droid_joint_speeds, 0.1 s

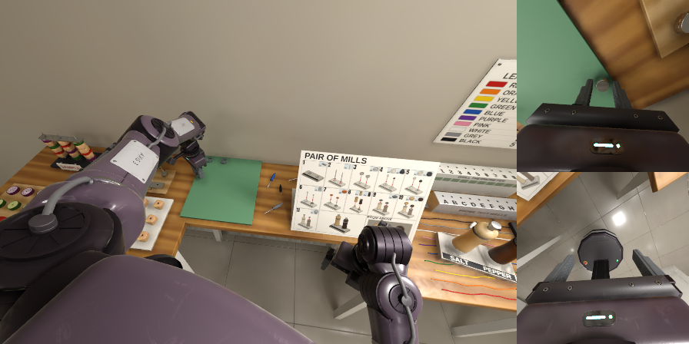R joints -3 2 -29 117 0 -114 29, 372 -56 165, 0 0 -100, 0 -100 0, 110. L joints 68 43 -126 23 -47 36 76, 491 597 35, 0 0 -100, 24 97 0, 37. Torso joints 868. Base. Head 33 49. Camera 121 46 755, 54 36 -76, 55 -84 0

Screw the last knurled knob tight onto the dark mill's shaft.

[0.00, 0.00, 0.00, -0.01, 0.00, 0.00, 0.00, 0.00, -0.12, -0.16, -0.13, -0.27, 0.11, 0.21, 0.09, 0.87, 0.000, 0.000, 0.000, 0.00, 0.00, 0.00]
